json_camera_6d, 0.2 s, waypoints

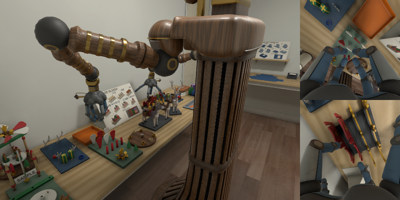R -5 -51 1813, -10 90 42, -21 40 -89, 86, tips 0 -53 179, 146 0 157, 0 52 179, -146 0 157. L -324 111 1121, 3 93 36, -74 -23 64, 29, tips 0 24 179, 24 0 179, 0 -24 179, -24 0 179. Base. Camera 711, -2 -93 -35
{"right": {"position": [-0.005, -0.051, 1.813], "rotation": [0.973, 0.175, -0.153, -0.212, 0.396, -0.894], "gripper": 0.086, "thumb": [0.000, -0.053, 0.179], "index": [0.146, 0.000, 0.157], "middle": [0.000, 0.052, 0.179], "ring": [-0.146, 0.000, 0.157]}, "left": {"position": [-0.324, 0.111, 1.121], "rotation": [-0.676, 0.283, -0.680, -0.736, -0.226, 0.637], "gripper": 0.029, "thumb": [0.000, 0.024, 0.179], "index": [0.024, 0.000, 0.179], "middle": [0.000, -0.024, 0.179], "ring": [-0.024, 0.000, 0.179]}, "base": [0.000, 0.000, 0.000]}

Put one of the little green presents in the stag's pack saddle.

{"right": {"position": [-0.005, -0.051, 1.813], "rotation": [0.973, 0.174, -0.154, -0.212, 0.397, -0.893], "gripper": 0.087, "thumb": [0.000, -0.053, 0.179], "index": [0.146, 0.000, 0.157], "middle": [0.000, 0.053, 0.179], "ring": [-0.146, 0.000, 0.157]}, "left": {"position": [-0.368, 0.124, 1.088], "rotation": [-0.512, 0.315, -0.799, -0.859, -0.167, 0.484], "gripper": 0.029, "thumb": [0.000, 0.023, 0.179], "index": [0.024, 0.000, 0.179], "middle": [0.000, -0.024, 0.179], "ring": [-0.025, 0.000, 0.179]}, "base": [0.000, 0.000, 0.000]}
